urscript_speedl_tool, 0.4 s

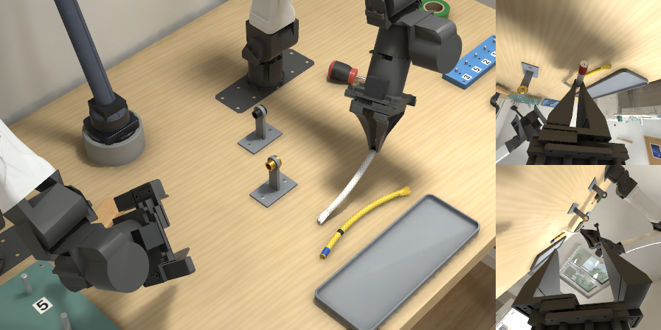R -138 854 750, 68 30 66, -34 -67 66, 75. L 166 886 935, -24 85 -46, 88 -1 -48, 8. Camera 954, -3 70 71, 100 4 0

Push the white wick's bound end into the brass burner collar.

speedl(in_tool([0.000, 0.000, 0.000, 0.00, 0.00, 0.00]), a=5) # right
rq_move(0) # right
speedl(in_tool([-0.194, -0.090, 0.012, 0.11, 0.05, 0.25]), a=5) # left
rq_move(255) # left
